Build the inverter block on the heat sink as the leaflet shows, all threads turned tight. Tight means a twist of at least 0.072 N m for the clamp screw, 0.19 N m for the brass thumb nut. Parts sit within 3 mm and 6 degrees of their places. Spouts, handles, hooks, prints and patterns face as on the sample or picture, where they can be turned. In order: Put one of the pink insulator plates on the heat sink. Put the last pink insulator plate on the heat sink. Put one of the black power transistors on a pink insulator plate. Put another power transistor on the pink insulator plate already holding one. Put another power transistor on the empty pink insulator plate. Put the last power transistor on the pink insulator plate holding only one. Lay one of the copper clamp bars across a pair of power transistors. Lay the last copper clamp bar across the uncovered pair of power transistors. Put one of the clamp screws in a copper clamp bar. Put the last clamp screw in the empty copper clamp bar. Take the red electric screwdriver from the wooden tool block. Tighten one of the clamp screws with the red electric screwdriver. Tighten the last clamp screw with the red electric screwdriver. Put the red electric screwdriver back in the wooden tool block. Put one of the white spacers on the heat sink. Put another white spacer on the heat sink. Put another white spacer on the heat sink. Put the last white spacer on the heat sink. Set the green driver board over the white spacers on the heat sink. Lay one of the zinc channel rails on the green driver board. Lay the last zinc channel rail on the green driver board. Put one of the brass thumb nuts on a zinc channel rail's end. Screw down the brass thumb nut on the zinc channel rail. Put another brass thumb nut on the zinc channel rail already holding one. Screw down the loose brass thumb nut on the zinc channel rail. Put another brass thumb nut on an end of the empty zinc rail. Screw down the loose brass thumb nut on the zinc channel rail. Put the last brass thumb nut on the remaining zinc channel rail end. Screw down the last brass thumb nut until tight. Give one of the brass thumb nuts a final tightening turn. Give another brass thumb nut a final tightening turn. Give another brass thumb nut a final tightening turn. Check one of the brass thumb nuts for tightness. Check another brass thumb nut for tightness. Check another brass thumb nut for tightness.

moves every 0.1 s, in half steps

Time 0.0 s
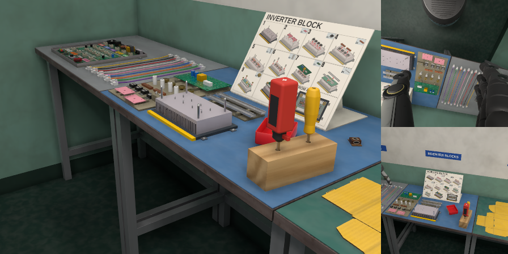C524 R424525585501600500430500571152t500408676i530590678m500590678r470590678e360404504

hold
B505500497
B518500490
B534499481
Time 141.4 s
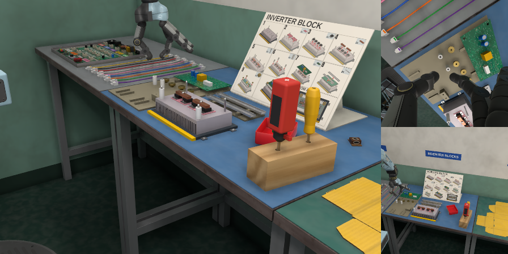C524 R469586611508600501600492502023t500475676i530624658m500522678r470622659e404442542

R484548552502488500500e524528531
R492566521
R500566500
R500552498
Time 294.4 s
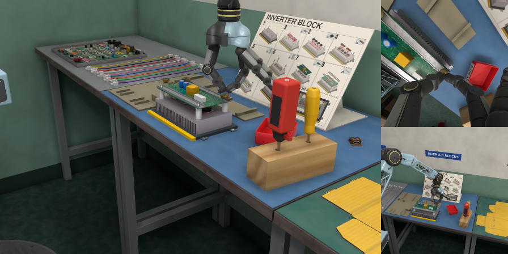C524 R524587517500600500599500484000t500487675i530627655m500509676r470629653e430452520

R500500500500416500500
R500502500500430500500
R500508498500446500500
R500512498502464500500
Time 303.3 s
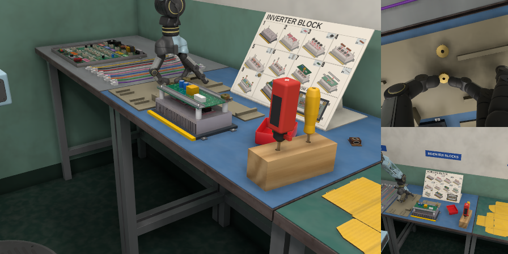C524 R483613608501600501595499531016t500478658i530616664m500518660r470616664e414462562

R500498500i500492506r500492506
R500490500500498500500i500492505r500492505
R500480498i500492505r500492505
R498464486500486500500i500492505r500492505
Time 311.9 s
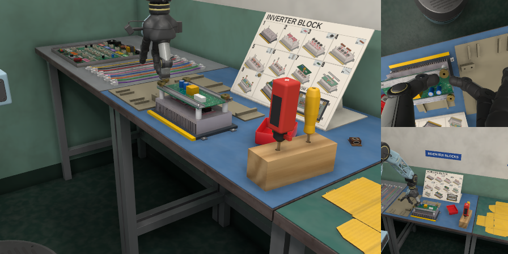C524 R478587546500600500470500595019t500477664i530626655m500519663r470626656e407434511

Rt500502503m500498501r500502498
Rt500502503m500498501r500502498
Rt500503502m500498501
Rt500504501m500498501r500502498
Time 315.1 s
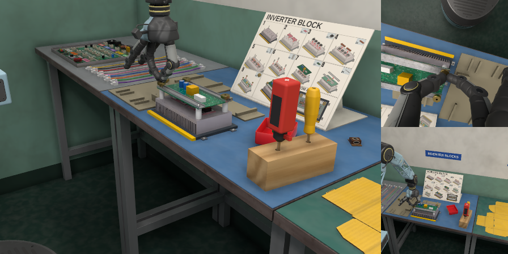C524 R478588546501600500435500576000t500493671i530626655m500514674r470629653e410435505

R500512502500598500500m500498501
R500512500500598500500t500494504m500498501
R500512500500598500500t500495503m500498500
R500512500500598502500t500496503m500498500
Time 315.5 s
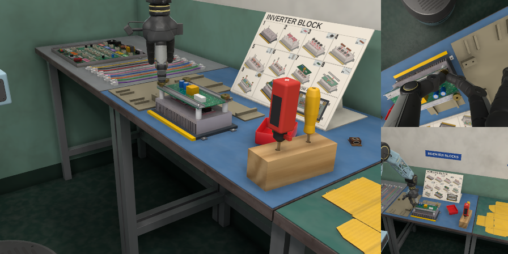C524 R478588547501600500501500600000t500492672i530626655m500512675r470629653e407434512

R500512498500600502500t500497503
R500512498500600500500t500499502m500498500
R498512500500598500500t500499502
R498514500500598500500t500499502m500498500
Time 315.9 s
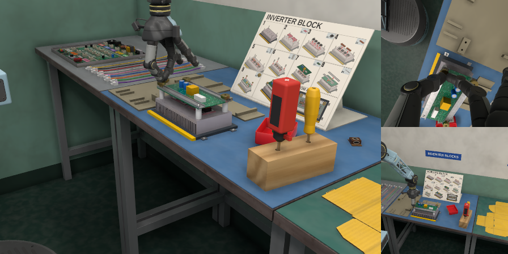C524 R479587546500600500560500580000t500492672i530626655m500513675r470629653e405434518

R498514500500598500500
R498514502500598500500
R498514504500598500500t500498502m500498500
R498514504498598500500
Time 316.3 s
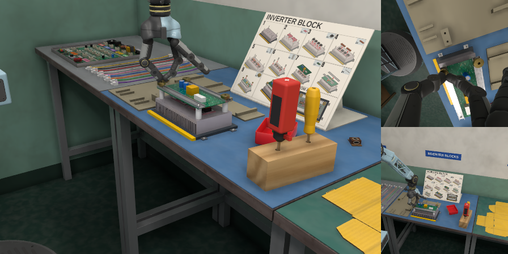C524 R478587546500600500599500512000t500492672i530626655m500513675r470629653e402434525

R500514504498598500500t500497503
R500514504500598498500t500496503
R500514504500598498500t500495503
R501514506500598500500t500494503m500498500
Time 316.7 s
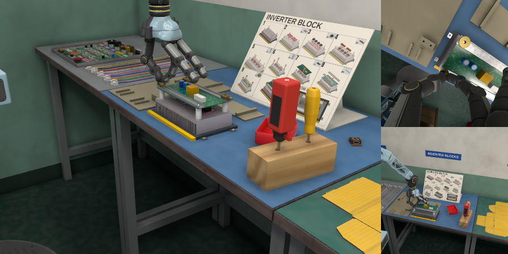C524 R478587546500600500583500444000t500492673i530626655m500513675r470629653e400435532

R503514506500598500500t500493503
R503514506498598498500t500492504
R501514506498600498500t500491504
R500514504498602500500m500498501e487520556
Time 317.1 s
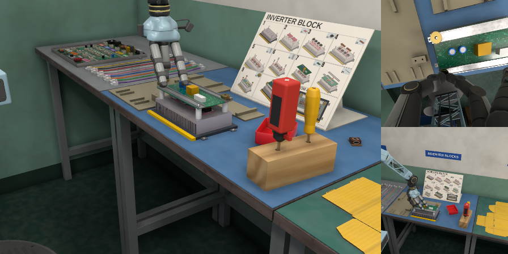C524 R478587546500600500533500406000t500492673i530626655m500512676r470629653e397437540

R502512504500604500500
R503512506500602500500
R502514504498602500500m500498500
R502514504498602500500t500493503
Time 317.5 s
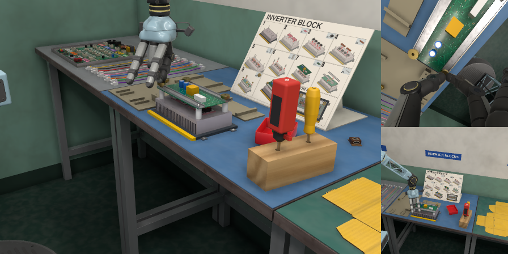C524 R478587546500600500451500413000t500491673i530626655m500512676r470629653e393441550

R503514506498602500500t500494503
R502514504500600500500e487534564
R502512504500590498500t500495503e486538566
R502512504500576498500
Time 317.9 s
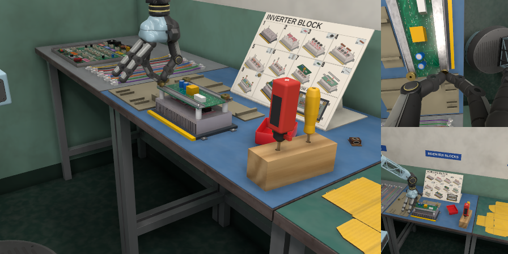C524 R478588546500600500407500463000t500491673i530626655m500512676r470629653e390446562

R504512503500560500500
R504512502500542500500
R504512503500522500500
hold
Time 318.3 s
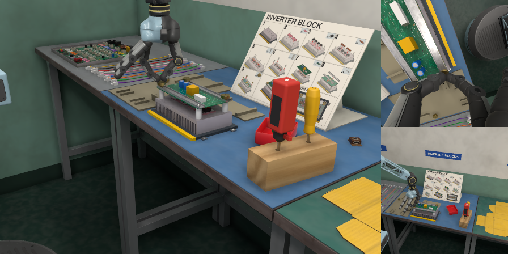C524 R478588546500600500401500488000t500492673i530626655m500512676r470629653e388450567

hold
R502498504
R502488504500498500500
R502488502500484500500t500496503
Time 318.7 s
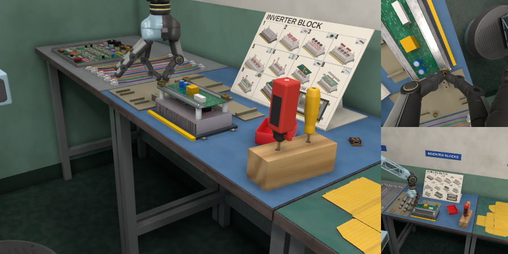C524 R478586547500600500401500486000t500487675i530626655m500510676r470629653e388449567

R500492500500468500500t500499501
R500498500500448500500
R500500502500432500500t500501500
R500500500500416500500
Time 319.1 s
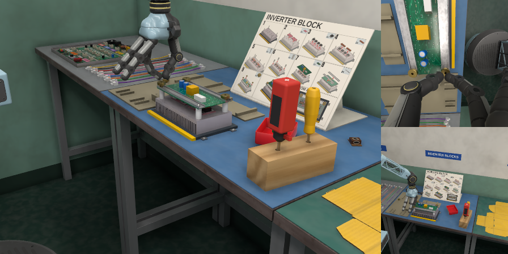C524 R478586547500600499416500446000t500487676i530626655m500510676r470629653e389446562

R500500500502406500500
R500500498502400500500
R500498498500400500500
R500498500500400500500
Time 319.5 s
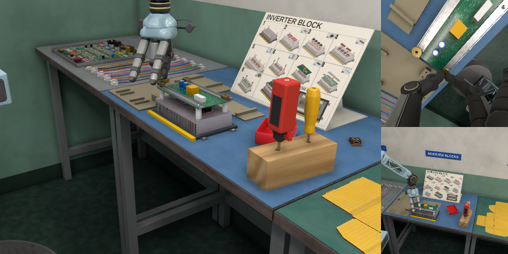C524 R478586546500600500475500403000t500487676i530626655m500510676r470629653e392440551

R500500500500400500500
R500500500502402500500
R500500500502404502500
R500500500500404500500
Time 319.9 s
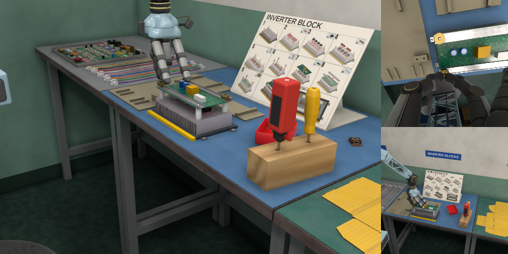C524 R479586547500600500547500412000t500487676i530626655m500510676r470629653e395437541

R498502500500404500500
R498500500500406500500
R500498500502406500500
R500500500502404502500
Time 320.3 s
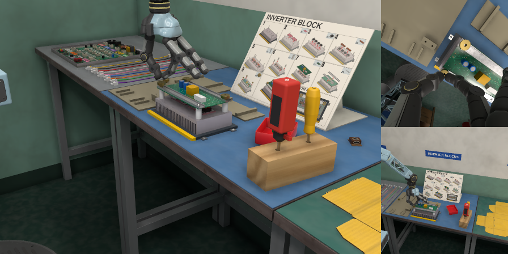C524 R478586547500600500593500464000t500487676i530626655m500510676r470629653e398435533

R500500498500404502500
R500500500500406500500
R500500500502406500500
R500500500502404500500
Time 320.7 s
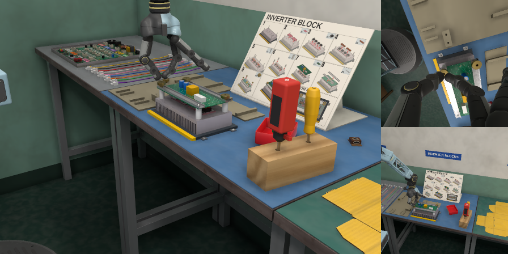C524 R478586547500600500594500534000t500487676i530626655m500510676r470629653e400434526

R502500498500404500500
R500500498500406500500
R500500500500406502500e509500477
R500500500500404502500
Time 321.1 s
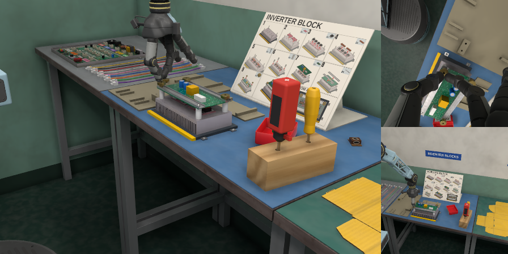C524 R479586547500600500548500588000t500487676i530626655m500510676r470629653e403433520

R500500500500404500500
R500500498502406500500
R500500498502406500500
R500500500500404500500
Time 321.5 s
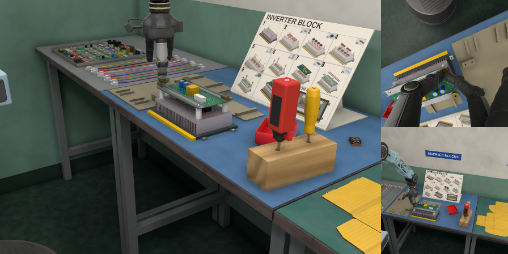C524 R478586546500600500479500598000t500487676i530626655m500510676r470629653e405433513

R500500500500404500500
R500500500500404502500
R500500500500406502500
R500500500502406500500
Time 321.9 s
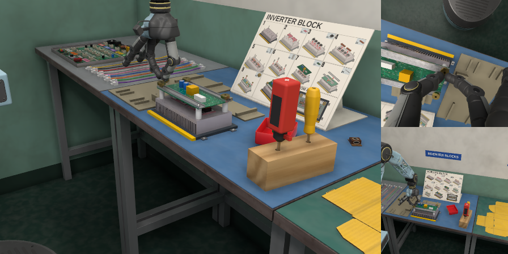C524 R478585547500600500420500560000t500487676i530626655m500510676r470629653e408434507

R500502500502404500500
R500502500500404500500
R500500502500408500500
R500498500500416500500
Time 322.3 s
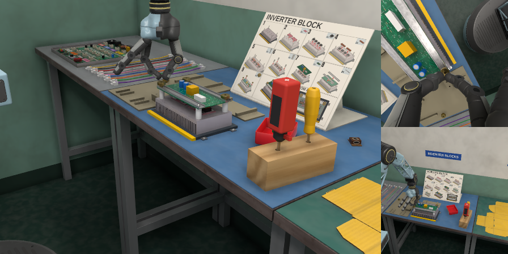C524 R478586547500600500400500494000t500487676i530626655m500510676r470629653e411435500

R500500498502426500500
R500508500502442502500
R500514500500458500500
R500514502500478500500
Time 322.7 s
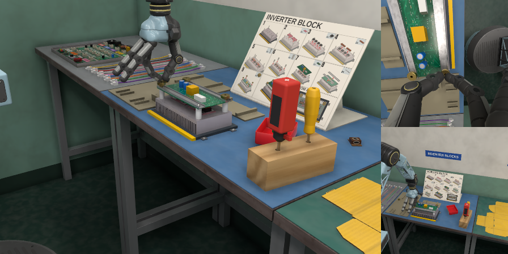C524 R479587546500600500410500455000t500487676i530626655m500510676r470629653e414437496

R498512502500498500500
R498512502500518500500t500500499
R500512502500536500500
R500512502500556500500t500501499
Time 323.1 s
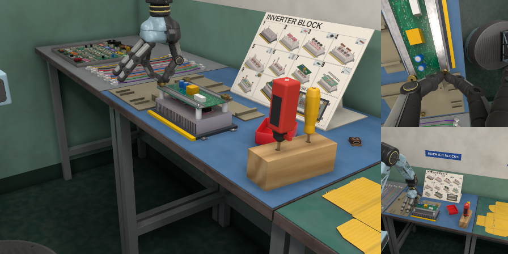C524 R478588546500600500404500471000t500487675i530626655m500510675r470629653e414437497

R500512502500572500500
R500512502500586500500t500502500
R500512502500596500500t500502501
R498512502500598500500
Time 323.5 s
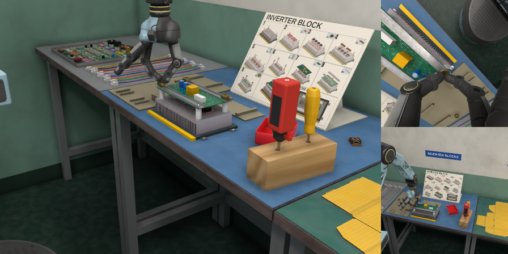C524 R479588546500600500406500534000t500487676i530626655m500509674r470629653e411435503

R498512502500598500500
R498512502500600500500t500499500
R498512502500600502500
R498512502500598502500
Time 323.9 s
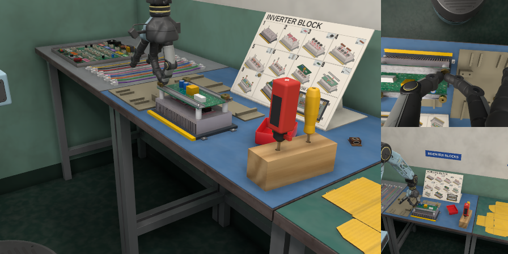C524 R479588546500600500451500587000t500486676i530626655m500508674r470629653e408435510

R498512502500598502500t500501500
R498512502500598500500
R498510502500598500500
R498510504500598500500
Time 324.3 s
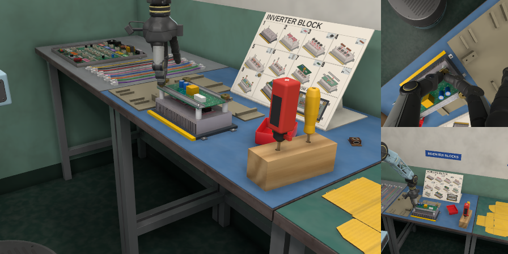C524 R479588546501600500520500598000t500486676i530626655m500507674r470629653e406434516

R498510504500600502500
R498510504500600500500
R498512504500598500500t500501500
R499510506500598500500
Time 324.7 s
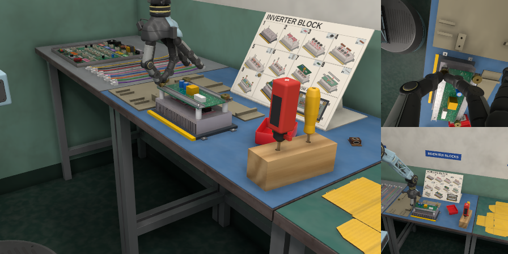C524 R479588546500600500580500560000t500486676i530626655m500507674r470629653e403435523

R499510506500598500500
R499510506500598498500
R501510506500598498500
R501510506502598498500
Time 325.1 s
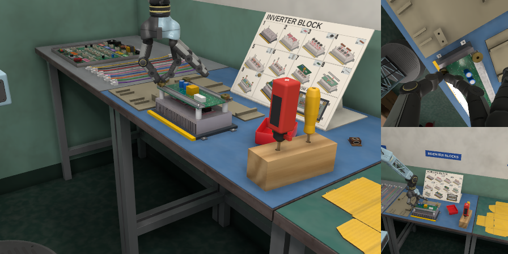C524 R478588546500600499600500493000t500486676i530626655m500508675r470629653e401435530

R500510504502598498500
R502510504500600500500
R502510504500602500500
R502510502500602500500e488514552
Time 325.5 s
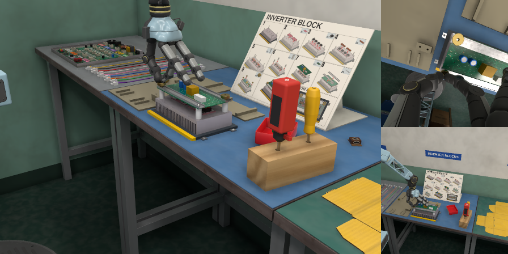C524 R478588546500600500576500435000t500486676i530626655m500508675r470629653e398437537

R502510502498602498500e488516554
R502510502498604498500e488518552
R502510502500604498500
R502510502500604500500
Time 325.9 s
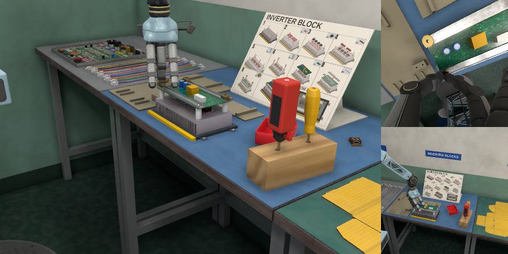C524 R478588546500600500511500401000t500487676i530626655m500509675r470629653e395439547

R502510502498602500500
R502510502498602500500
R502510502500602500500
R502510502500604500500
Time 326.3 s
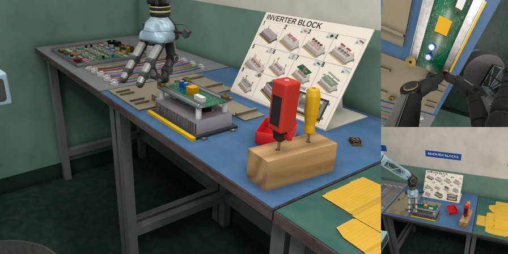C524 R478588546500600500433500426000t500487675i530626655m500509675r470629653e392444557

R500510502500598500500
R500508504500588500500
R500508502500574500500
R500508504500556500500
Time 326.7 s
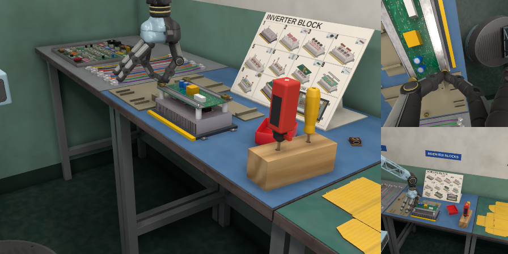C524 R478588546500600500403500476000t500487675i530626655m500509675r470629653e389449566

R500508504500538500500
R500508504500518500500
hold
hold
R500496502
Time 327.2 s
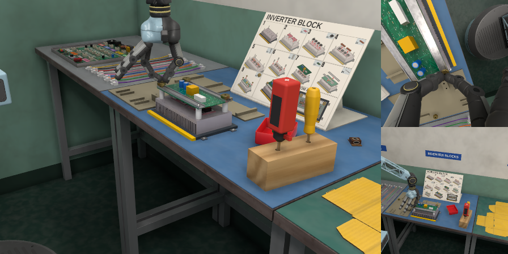C524 R478588546500600500401500487000t500487675i530626655m500509674r470629653e388451569

R500486502500498500500
R500488502500486500500
R502494500500468500500e501490488
R502498498500448500500
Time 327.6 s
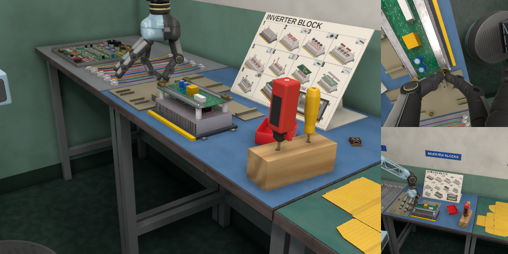C524 R478586547500600500403500476000t500487676i530626655m500510676r470629653e388449567

R500500498500432500500
R500500498500416500500
R500500500502406500500
R500498500502402500500
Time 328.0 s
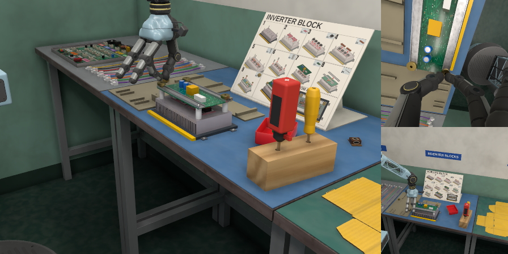C524 R479586547500600500434500425000t500487676i530626655m500510676r470629653e390444558

R500498500500400500500
R500500500500400500500
R498500500500400500500
R500500498500402500500
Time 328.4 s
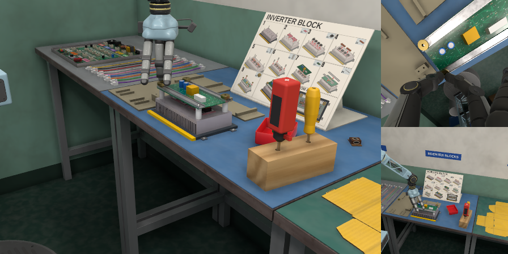C524 R479586546500600500503500400000t500487676i530626655m500510676r470629653e393439547

R500500500502404500500
R500502502502404502500
R498500500500404500500
R498500500500404500500
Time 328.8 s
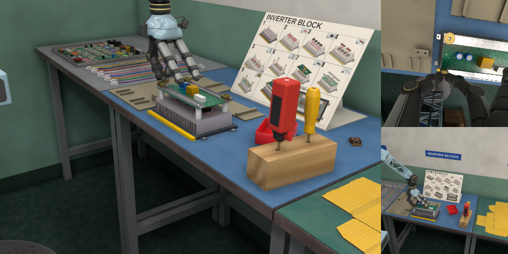C524 R479586546500600500569500427000t500487676i530626655m500510676r470629653e396436538

R498500500500404500500
R502498498502406500500
R502500498502406502500
R500500500500406502500
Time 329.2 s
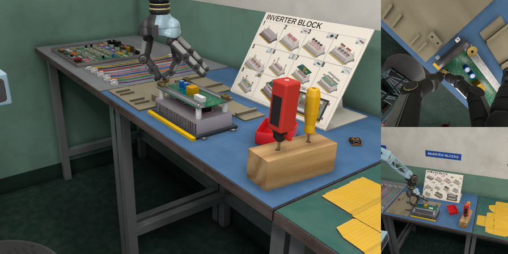C524 R478586546500600500600500490000t500487676i530626655m500510676r470629653e399435530

R500500502500404500500
R498500502502404500500e509496475
R500500498502406500500
R502500498500406500500
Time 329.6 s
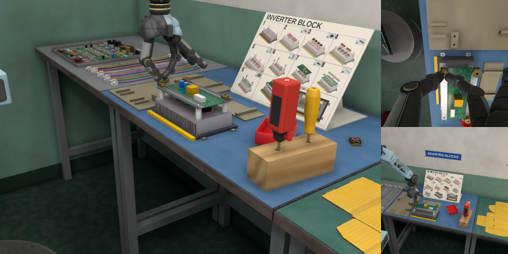C524 R478586547500600500581500558000t500487676i530626655m500510676r470629653e401434525

R500500498500404500500
R500500500500404500500
R500500500500406502500
R500500500500406502500
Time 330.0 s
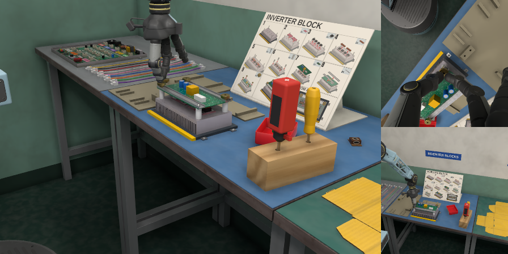C524 R478586547500600500523500597000t500487676i530626655m500510676r470629653e404433518

R500500500502404500500
R500500500502404500500
R500500500500404500500
R500500500500406500500
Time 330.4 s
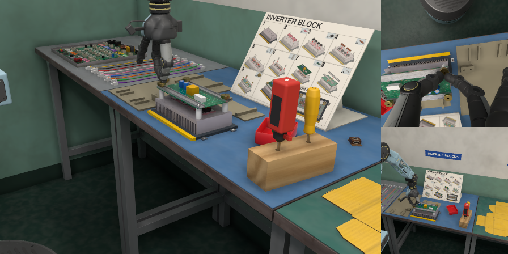C524 R479586547500600500453500588000t500487676i530626655m500510676r470629653e407434511

R500500500500406500500
R500500498500404500500
R500500500500404502500
R500500500502406502500
